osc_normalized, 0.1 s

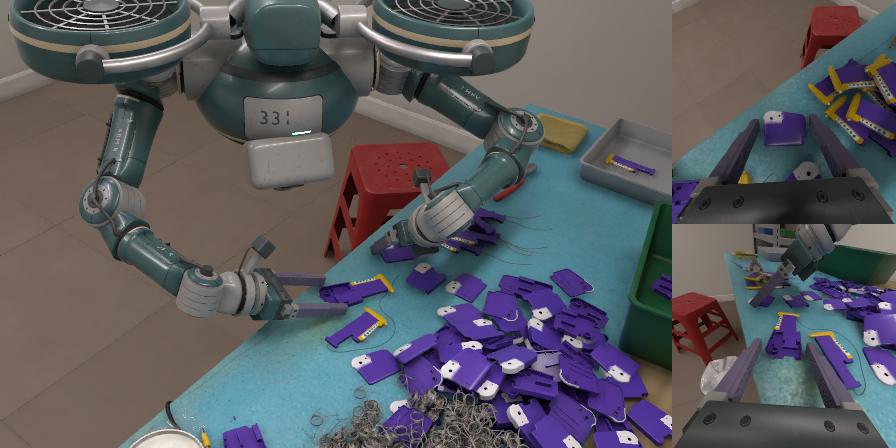R 287 59 15, -31 87 -38, 94 34 0, 65. L 171 201 15, -64 -11 -76, -17 98 0, 73. Camera 1113 -92 779, -79 15 -59, 15 99 5

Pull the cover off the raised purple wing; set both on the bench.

[0.007, -0.025, 0.056, 0.000, 0.000, 0.000, -0.62, 0.012, 0.008, 0.063, 0.000, 0.000, 0.000, -0.82]
